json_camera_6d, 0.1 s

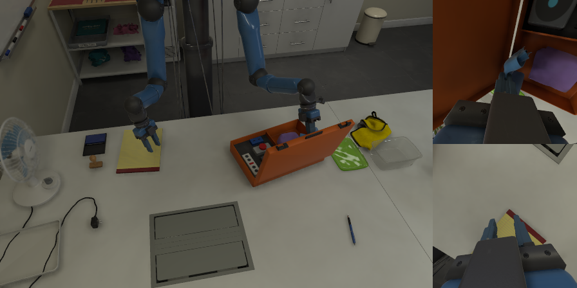R -288 11 1378, 26 77 58, -58 60 -55, 39. L 434 -45 1376, 22 90 39, -35 -30 89, 4. Base. Camera 1182, 0 -67 -74
{"right": {"position": [-0.288, 0.011, 1.378], "rotation": [0.771, 0.195, -0.606, -0.582, 0.602, -0.546], "gripper": 0.039}, "left": {"position": [0.434, -0.045, 1.376], "rotation": [-0.913, 0.328, -0.244, -0.346, -0.302, 0.889], "gripper": 0.004}, "base": [0.000, 0.000, 0.000]}

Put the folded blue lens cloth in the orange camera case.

{"right": {"position": [-0.288, 0.011, 1.378], "rotation": [0.771, 0.195, -0.606, -0.582, 0.603, -0.546], "gripper": 0.039}, "left": {"position": [0.438, -0.030, 1.386], "rotation": [-0.913, 0.325, -0.247, -0.350, -0.312, 0.884], "gripper": 0.005}, "base": [0.000, 0.000, 0.000]}
